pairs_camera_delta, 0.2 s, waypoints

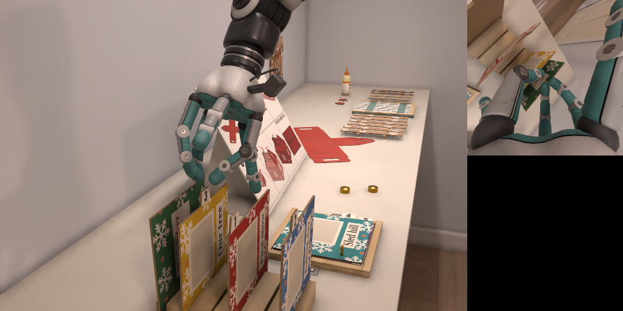R -39 22 657, -31 93 -19, -90 -22 39, 16, tips 0 -16 147, 112 -36 129, 9 13 147, -9 13 147, -113 -36 129. Camera 1244, -2 -95 -32

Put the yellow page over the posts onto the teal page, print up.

position x=-1 y=+11 z=+4 grip=+1 thumb thumb_x=+0 thumb_y=+1 thumb_z=-1 index index_x=+0 index_y=+0 index_z=+1 middle middle_x=+0 middle_y=+0 middle_z=+0 ring ring_x=+0 ring_y=+0 ring_z=+0 little little_x=+0 little_y=+0 little_z=+0
